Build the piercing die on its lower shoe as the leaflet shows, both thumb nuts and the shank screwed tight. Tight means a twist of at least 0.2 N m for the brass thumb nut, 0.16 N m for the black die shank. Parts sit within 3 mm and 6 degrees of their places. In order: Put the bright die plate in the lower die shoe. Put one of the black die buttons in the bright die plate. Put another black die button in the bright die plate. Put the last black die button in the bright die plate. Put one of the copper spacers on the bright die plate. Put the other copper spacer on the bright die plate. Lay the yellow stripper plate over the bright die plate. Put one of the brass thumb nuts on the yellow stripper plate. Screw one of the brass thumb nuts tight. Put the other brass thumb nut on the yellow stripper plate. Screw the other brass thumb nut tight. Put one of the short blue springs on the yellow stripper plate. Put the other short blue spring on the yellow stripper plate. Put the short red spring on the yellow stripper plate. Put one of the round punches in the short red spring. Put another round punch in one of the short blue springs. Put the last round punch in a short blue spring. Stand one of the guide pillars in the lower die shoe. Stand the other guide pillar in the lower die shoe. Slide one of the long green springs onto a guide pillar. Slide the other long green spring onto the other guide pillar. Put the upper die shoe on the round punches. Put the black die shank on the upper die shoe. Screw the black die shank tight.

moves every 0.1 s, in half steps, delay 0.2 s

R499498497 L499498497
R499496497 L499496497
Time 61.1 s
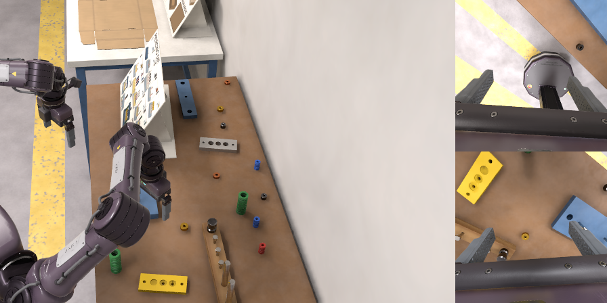C545 R469812494500600500426500567110e461731418 L394801549500600500574500433110e321728526

R498488499e501490506 L498488499e506490502
R498478499e501480506 L498478499e503478502
R499468497e501470506 L498468496e505468503
R498460496e499462504 L498460496e506462502
R498452496e497458505 L499450497e507456497
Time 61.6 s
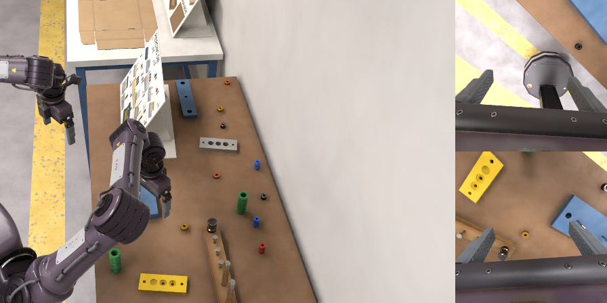C545 R469808494500600500426500567110e461729418 L394797549500600500574500433110e321725526

R499450497e497458505 L498448499e508456496
R498452499e498460506 L498452499e507458500
R498456499e500460507 L499458497e506460502
R498458499e500460507 L499460497e506460502
R499458497e499460504 L498458499e506460502
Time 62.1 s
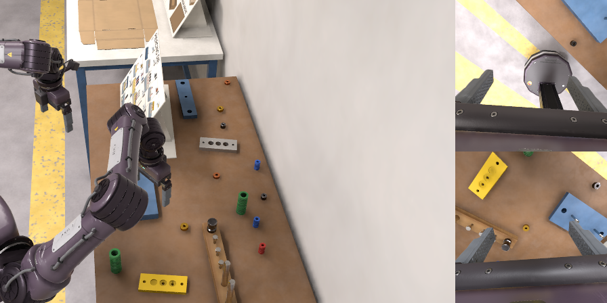C545 R468794494500600500426500567110e461715418 L394783549500600500574500433110e321711526

R499460497e501462506 L498460499e506460502
R499460497e501462506 L499460497e506460502
R499458497e499460504 L499458497e506460502
R498458496e499460504 L498456496e506460502
R497462498e501462506 L498460496e506460502
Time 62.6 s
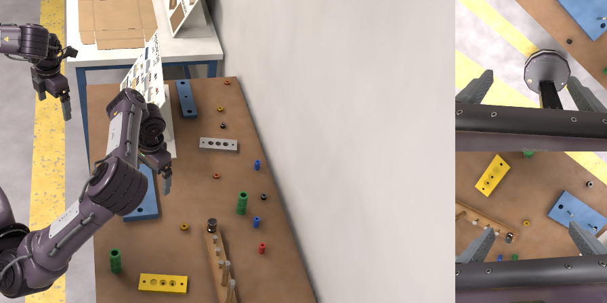C545 R469784494500600500426500567110e461706418 L394773549500600500574500433110e321702526

R498460499e500462507 L499460497e506460502
R499458497e498460506 L498458499e507460500
R499458497e499462504 L498458499e506460502
R499460497e501462506 L499460497e506460502
R499458497e501462506 L499460497e506460502
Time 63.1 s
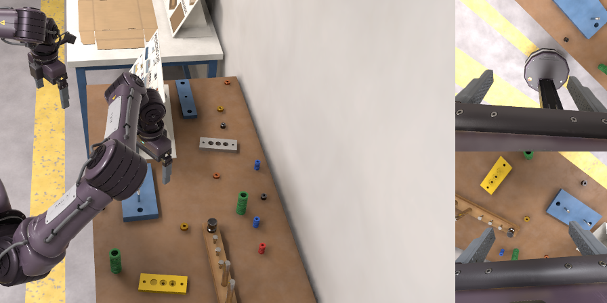C545 R469771494500600500426500567110e461692418 L394760549500600500574500433110e321688525

R497460498e501462506 L498460496e506460502
R497462498e501462506 L498462496e505462503
R499468497e503464507 L498466499e506464506
R499476497e503470507 L498474499e506470506
R499486497e503484507 L499486497e505482503
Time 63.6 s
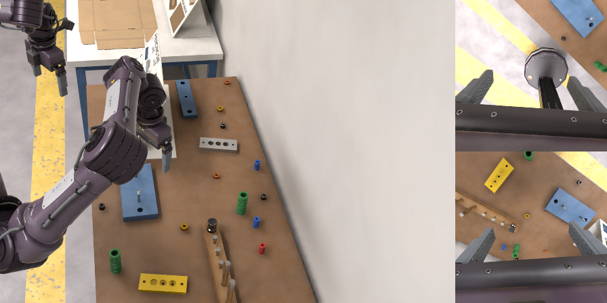C545 R469762494500600500426500567110e461683418 L394751549500600500574500433110e321679526

hold
hold
hold
hold
hold
R513520502500472500500
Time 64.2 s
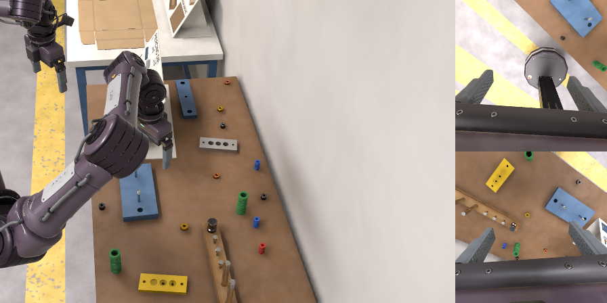C545 R469759494500600500426500567110e462679418 L394749549500600500574500433110e321675526

R531542504500442500500
R543558505500424500500e520526521
R549564506502412501500e532540521
R552568506502408501500e538550523
R550568505501408498500e537554524
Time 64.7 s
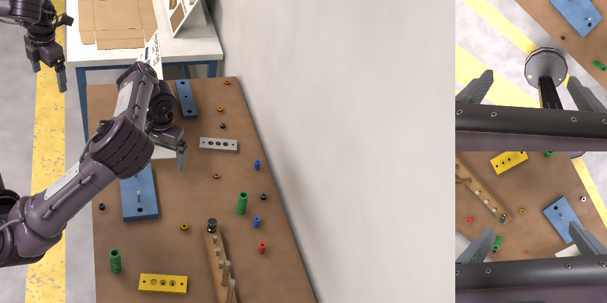C545 R476770495500600500404500527110e464682421 L394749549500600500574500433110e321675526

R549568506501406498500e532556524
R547566505501408498500e529558524
R542556506501420498500e523552523
R533544505501436498500e514540522
R517524499500464500500
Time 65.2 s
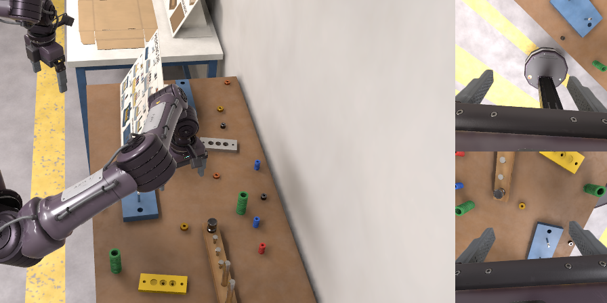C545 R490789498500600500418499443110e473697426 L394748549500600500574500433110e321675526

R504506498
hold
R497498498501500498500
hold
hold
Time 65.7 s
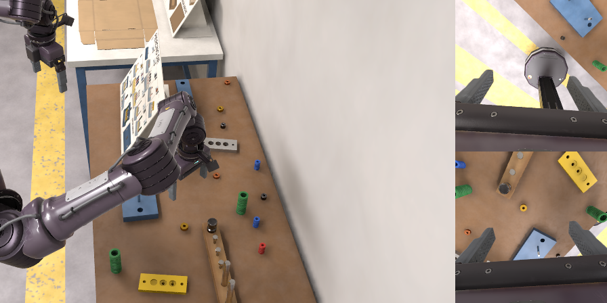C545 R494794498500600500433499426110e475702428 L394748549500600500574500433110e321675526

hold
hold
R495498497
hold
R498496496
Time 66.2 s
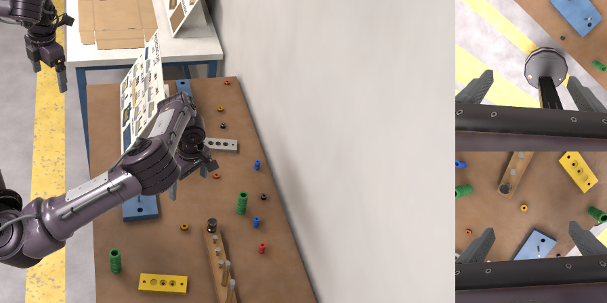C545 R494794498500600500433500426110e475702428 L394748549500600500574500433110e321675526

hold
hold
hold
B501501499
B505503497
B511506494
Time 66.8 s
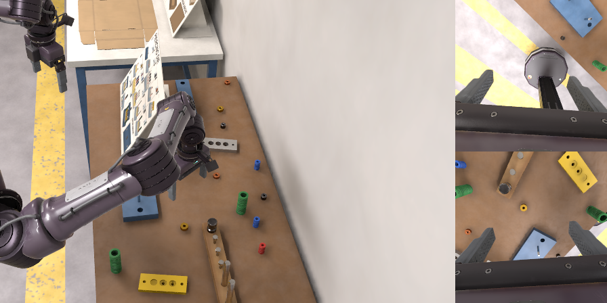C545 R494793498500600500433500426110e475701428 L394748549500600500574500433110e321675526

B517510490
B522513487
B527516484
B532518482
B536520479
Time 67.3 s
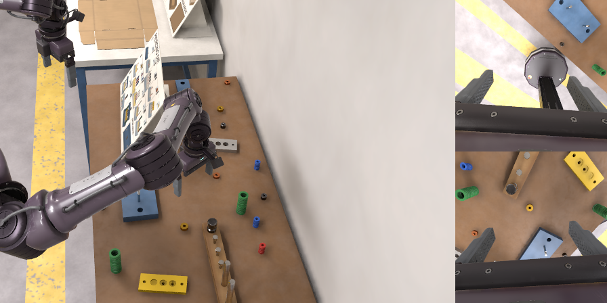C545 R499794504500600500430500429110e478702435 L402748559500600500571500430110e328675539

B539522477
B542524476
B545526475
B546526473
B547526472
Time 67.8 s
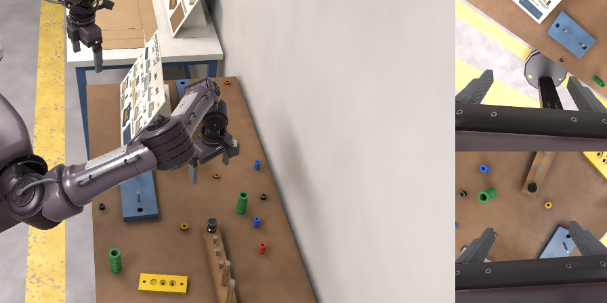C545 R510793515500600500424500434110e483701446 L417748577500600500566500424110e340675561

B547527473
B547527473
B545525473
B543524475
B541523477
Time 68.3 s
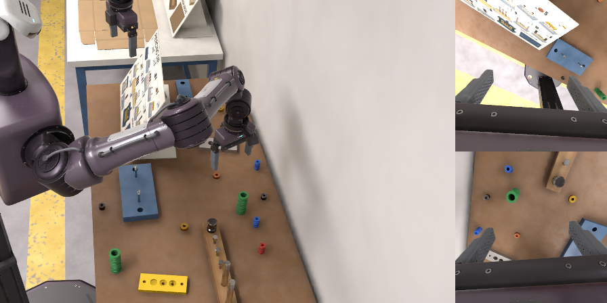C545 R527793529500600500417500444110e493701464 L443749602500600500556500417110e366675596

B538522478
B534520480
B529517483
B524514486
B519511488
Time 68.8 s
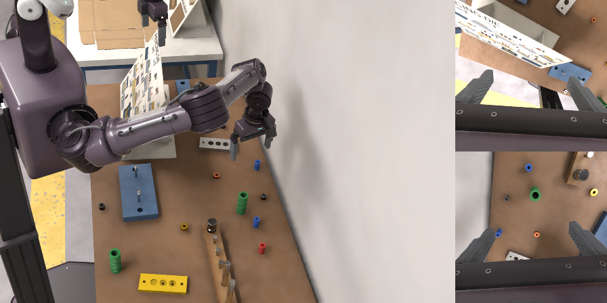C545 R540794537500600500413500451110e501701475 L462749617500600500549500413110e385675618

B514508491
B509505495
hold
hold
hold
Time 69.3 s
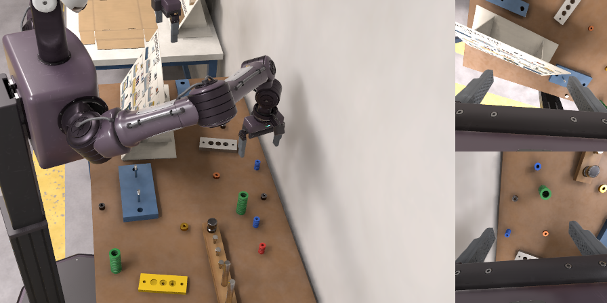C545 R545793540500600500412500453110e504701479 L469748622500600500547500412110e391675625

hold
hold
hold
hold
hold
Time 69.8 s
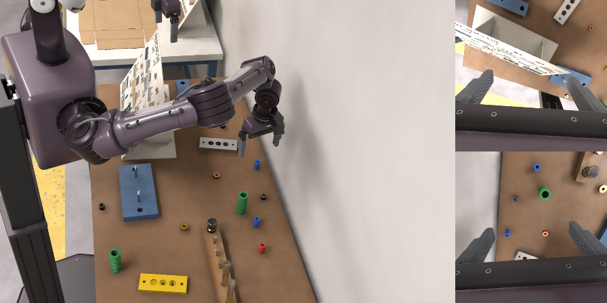C545 R545793539500600500412500453110e504701479 L469748621500600500547500412110e392675625

hold
hold
E503502
E518512
E540527
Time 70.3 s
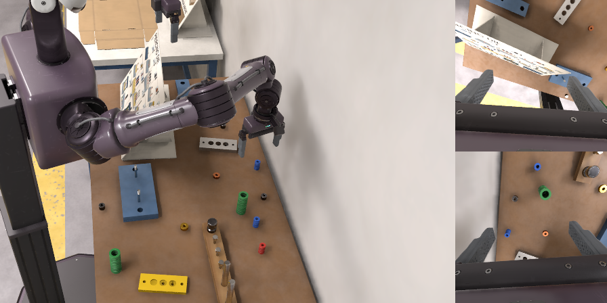C545 R545793539500600500412500453110e504701479 L469748621500600500547500412110e392675625

E554537
E548533
hold
hold
hold
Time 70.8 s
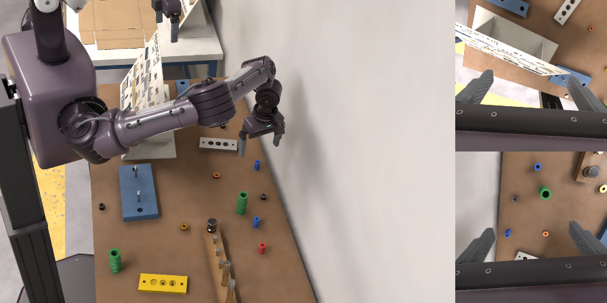C545 R545793539500600500412500453110e504701479 L469748621500600500547500412110e392675625

hold
hold
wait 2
L510524494500504500460
L523550490500508500500
L537578485500512500500
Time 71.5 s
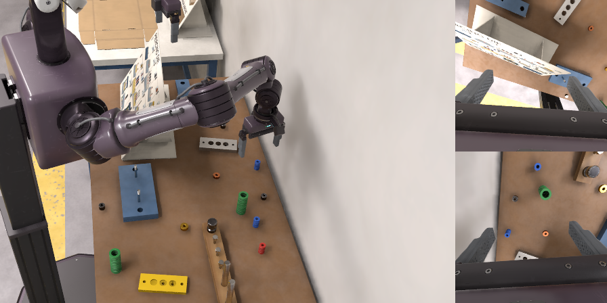C545 R545793539500600500412500453110e504701479 L469749621500600500547500412110e392675625

L548598482500514500500
L553606480501516498500e577550522
L554608478499516497500e580566523
L551610479499516497500e581574517
L549610478501518498500e580576507
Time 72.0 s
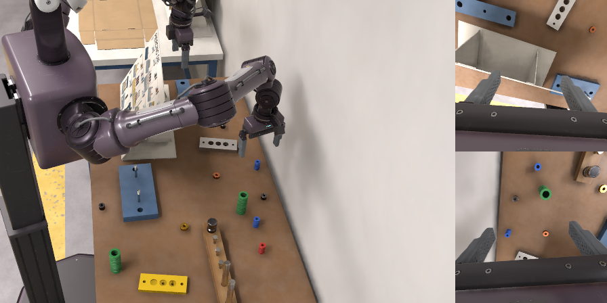C545 R545794539500600500412500453110e504701479 L483777616499600500534500406075e411688631

L551608479501518498500e581576497
L553608480501516498500e578580489
L554610478499516497500e575576478
L553610480499518497500e571576467
L553608480501518498500e567586462
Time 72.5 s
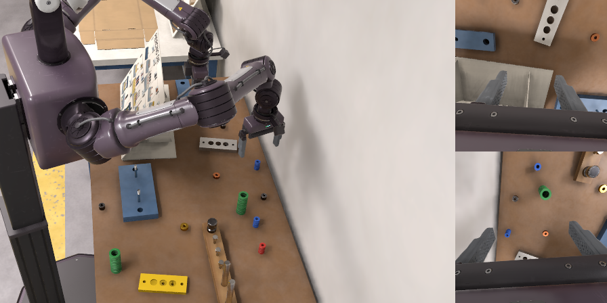C545 R545793539500600500412500453110e504701479 L497805612499600500520500402070e428704631

L551610479501516498500
L553608480501516498500e559598443
L549602483501516498500e552598435
L539580486501514498500e534586439
L527554491499510497500e521564450
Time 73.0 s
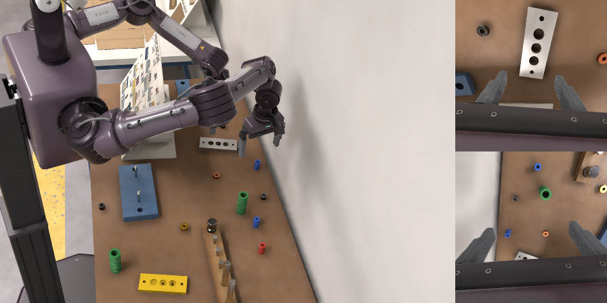C545 R545793539500600500412500453110e504701479 L512836606499600500504500400070e446727620

L512526495e512536468
hold
L495498502501500498500
L496498503
hold
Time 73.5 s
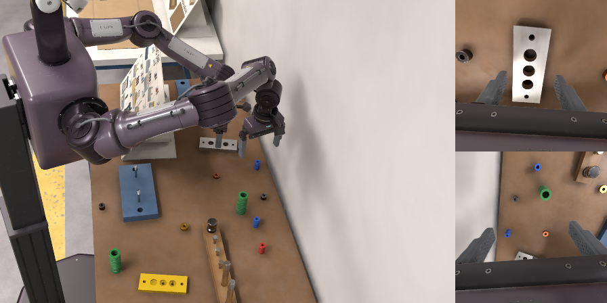C545 R545793539500600500412500453110e504701479 L517846604500600500498500400070e451740610

hold
L493498501
L491498500
hold
hold
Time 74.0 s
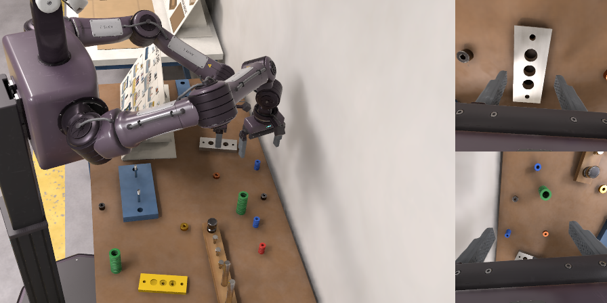C545 R545793539500600500412500453110e504701479 L517846604500600500498500400070e451740611

hold
L496508503
L496520503
L497532501
L499536502e504544471
L497530501e502540474
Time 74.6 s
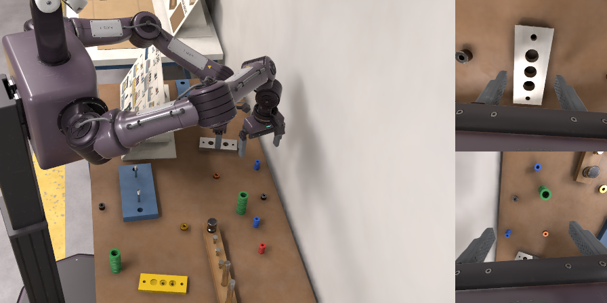C545 R545793539500600500412500453110e504701479 L517849605500600500498500400070e451742610

L495518502e501526480
L494506499
L494500499
hold
hold
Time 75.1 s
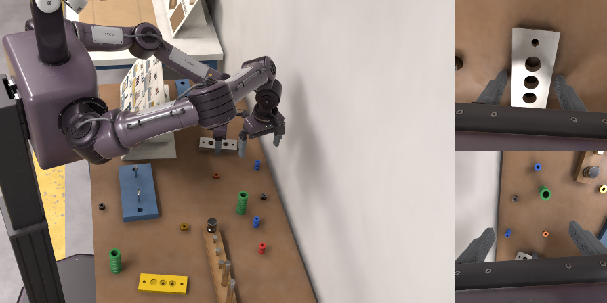C545 R545793539500600500412500453110e504701479 L518856605500600500498500400070e451749607

hold
hold
hold
L493496501
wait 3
L496498500500500500460
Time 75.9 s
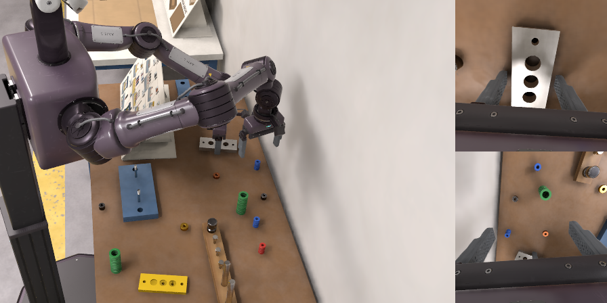C545 R545793539500600500412500453110e504701479 L517855605500600500498500400070e451749607

L494498499500500500460
L494498499500500500460
L496498500500500500460
L496498500500500500460
L496498500501500498490
L496494500501500498490
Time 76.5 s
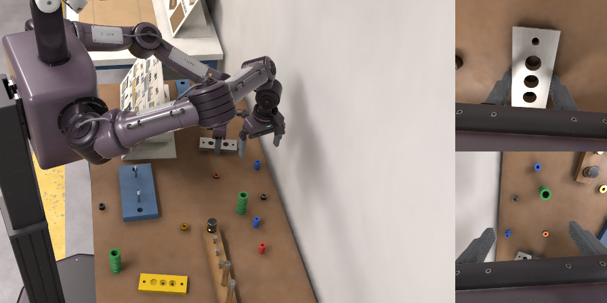C545 R545793539500600500412500453110e504701479 L517855605500600500498500400054e451749607

L496486500500500500490
L496472500
L496454500
L494442477500508500500
L492428437500524500500
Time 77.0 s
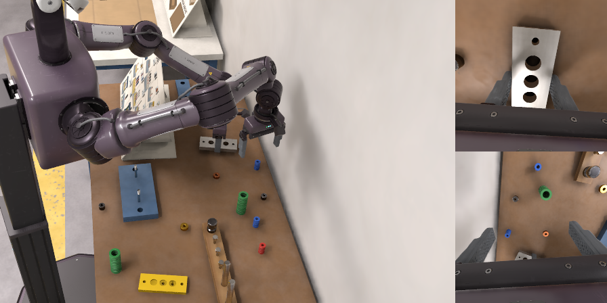C545 R545794539500600500412500453110e504701479 L517854605500600500498500400054e451747608

L486428405500536500500
L480438391500542500500
L468446387500548500500e513454475
L458446390498552499500
L440448402500552500500
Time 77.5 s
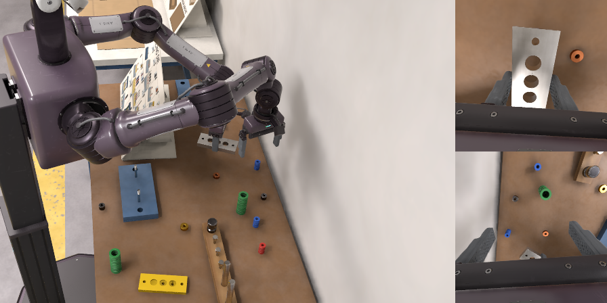C545 R545793539500600500412500453110e504701479 L515838587500600500473500404054e452735609

L427450410500556500500
L414452422498556499500e496462500
L401454435499556502500e491458504
L391460450499554502500e488462510
L382466463500552500500e485466517
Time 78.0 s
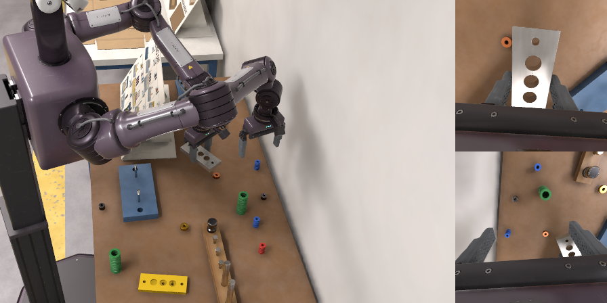C545 R545793539500600500412500453110e504701479 L499825559501600500428501430054e452723607

L379476478500550500500e484476523
L378490488499546502500e485486519
L405518496499534502500e495502509
L455550499e508528497
L491556500e513538493
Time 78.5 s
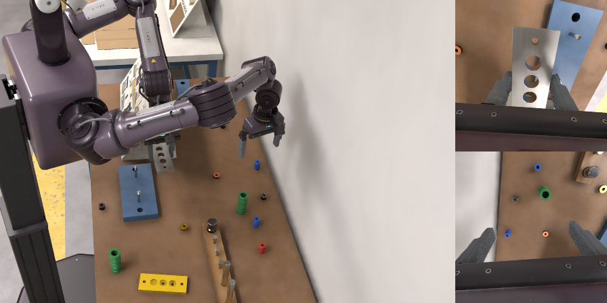C545 R545793539500600500412500453110e504701479 L465819550500600500403501476054e448715612

L503536499e508524493
L498512499
hold
L493494501
hold
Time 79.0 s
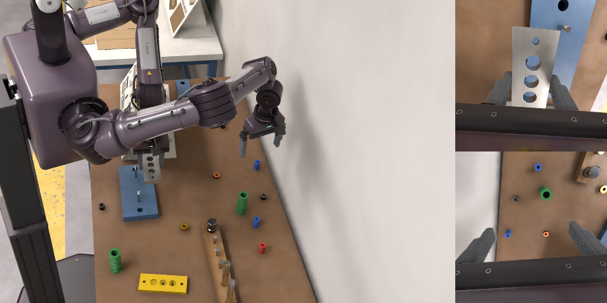C545 R545794539500600500412500453110e504701479 L463830550500600500402500479054e450721610

hold
hold
hold
hold
L497494501
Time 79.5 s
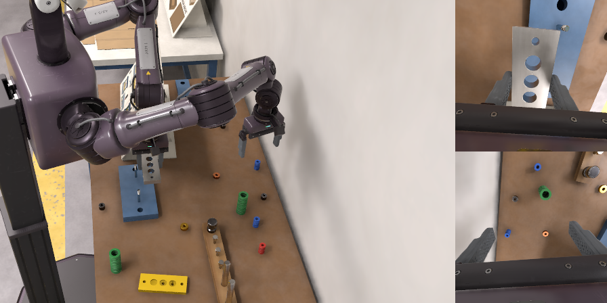C545 R545793539500600500412500453110e504701479 L462830550500600500402500479054e450721610

hold
L500496500
hold
L497494501
hold
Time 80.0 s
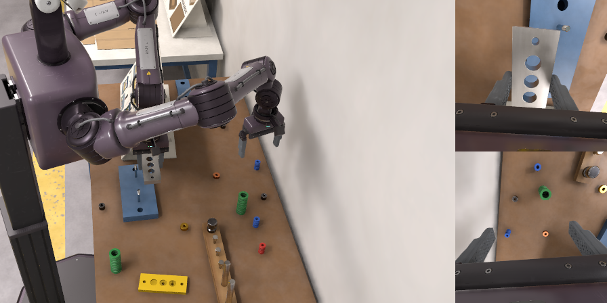C545 R545793539500600500412500453110e504701479 L463830550500600500402500479054e450721610

L488496496
L479500489
L466502483501500503500
L457504478503500504500
L457506478503500504500
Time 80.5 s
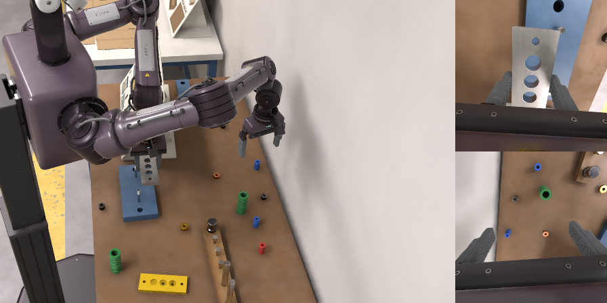C545 R545793539500600500412500453110e504701479 L460831548500600500402500479054e450722610

L466504483
L478500491501500503500
hold
hold
L497494501
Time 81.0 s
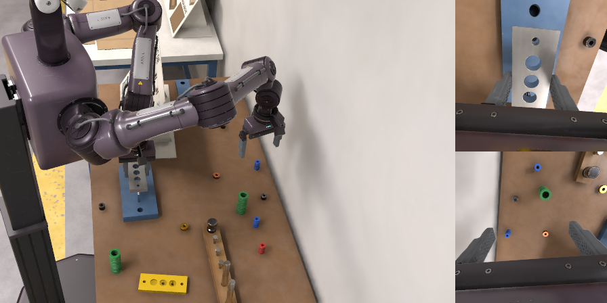C545 R545793539500600500412500453110e504701479 L452833543497600502402497479054e453725604

hold
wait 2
L498494499501500498500
L497498501
L497502501
L497504501
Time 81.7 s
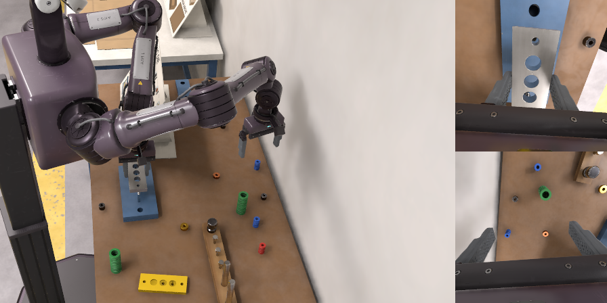C545 R545793539500600500412500453110e504701479 L452833543497600502402497479054e453725604

L497506501
L497506501
L498504499
L499504497
L501506498e501504494
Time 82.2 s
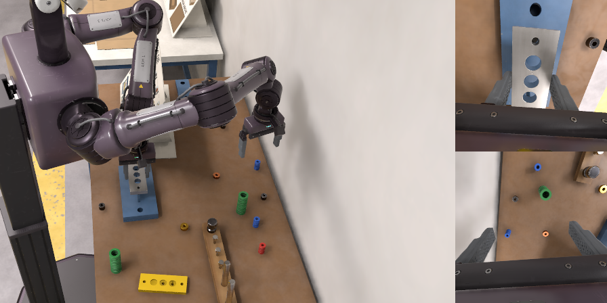C545 R545793539500600500412500453110e504701479 L452836544497600503402498479054e454727603

L499506497e501500494
L499504497
L499504497
L499506497
L499506497
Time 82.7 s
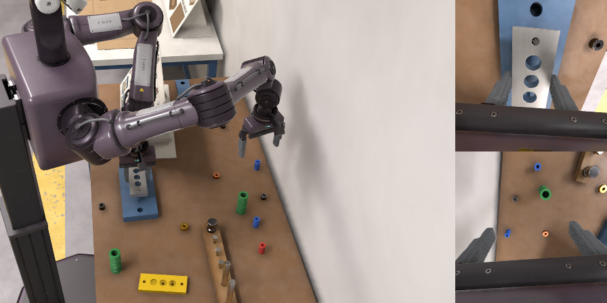C545 R545793539500600500412500453110e504702479 L452839543497600503402498479054e454728602

L499506497
L496506498497500496500
L496504498496500495500
L496504500497500496500
L496504500497500496500
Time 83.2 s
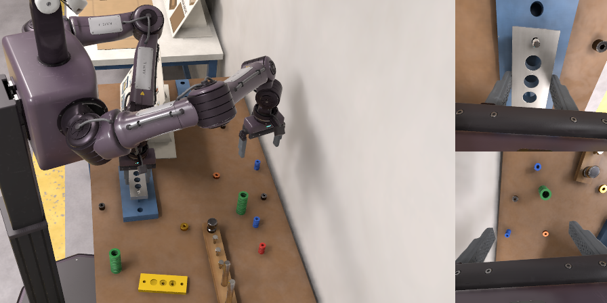C545 R545793539500600500412500453110e504702479 L452842543498600502402499479054e454731602

L496506500
L496506500
L496506500
L496504500
L496504500
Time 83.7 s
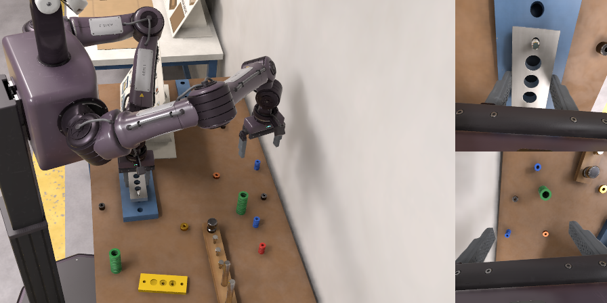C545 R545794539500600500412500453110e504702479 L452845543500600501402500479054e454733603

L496506500
L496506500
L496506500
L496504500
hold
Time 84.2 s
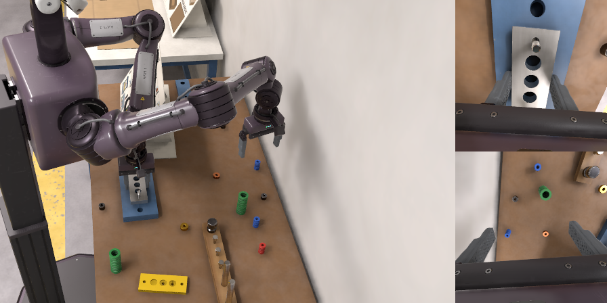C545 R545793539500600500412500453110e504702479 L452848543500600501402500479054e454735602

hold
R496498500500500500460 L496500500500500500510
R496498500500500500460 L496500500500500500508
R496498500500500500460
hold
R497498501500500500460
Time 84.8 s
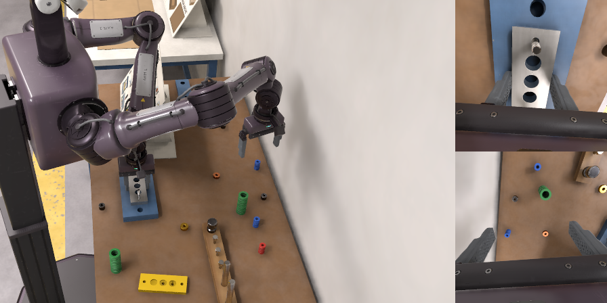C545 R545793539500600500412500453099e504702479 L452849543500600500402500479055e454736602

R497498501500500500460
R497498501498500499465
hold
hold
hold
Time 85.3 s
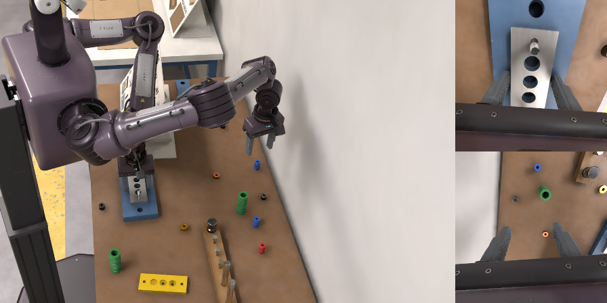C545 R545793539500600500412500453055e504702480 L452849543500600500402500479062e454736602

R496496503501506498500 L497496501
R499478515501530498500 L497488501
R502458530500556500500 L497478501
R508446536500576500500 L499460502e498466504
R517442533500590500500e491488552 L500442504500498500500e494456511
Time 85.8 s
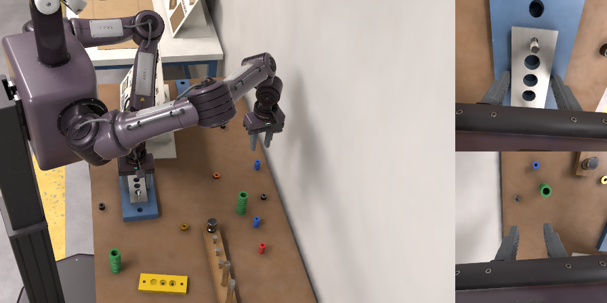C545 R546790541500600500405500468036e504702480 L452848543500600500402500479062e454735602

R523442521500594500500e485478555 L517422515500488500500e484448530
R529448508500592500500e484484553 L536412530500478500500
R536466496500588500500e490498546 L554416544500468500500
R534494491500578500500e500516536 L564426555500460500500
R520550492500546500500 L567434566500454500500
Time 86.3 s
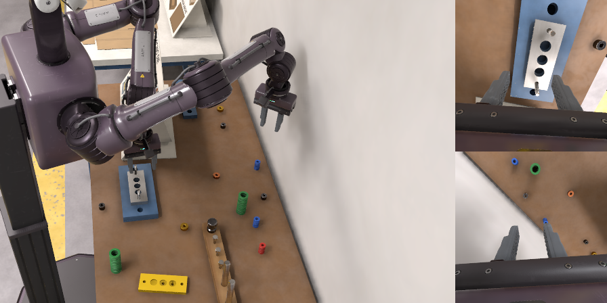C545 R553776547500600500414500550036e501698492 L458828548500600500405500468062e451722609

R506602497500516500500 L568438573500450500500
R499624497 L562442577500448500500
R496626498 L554446582500446500500
R494626499 L546446589500444500500e462480534
R493624501e516582513 L538448596502442501500e458464530
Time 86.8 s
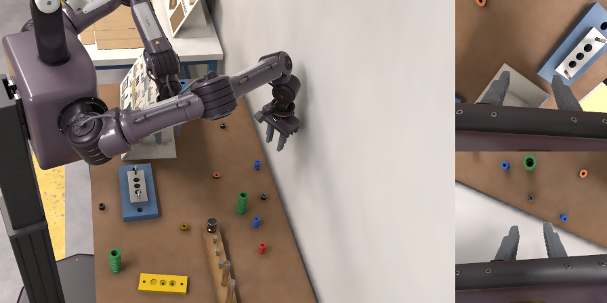C545 R557801546499600500432500574036e506712493 L478809570500600500434500424062e437712626

R496624500e510590519 L526450601502440501500e456462524
R496622498e503594524 L518452604500440500500e452472527
R496602498e498582526 L508454606501442498500e450468523
R496580500e492562528 L497456606501442498500e450476523
R496546500 L485458607500444500500e450492528
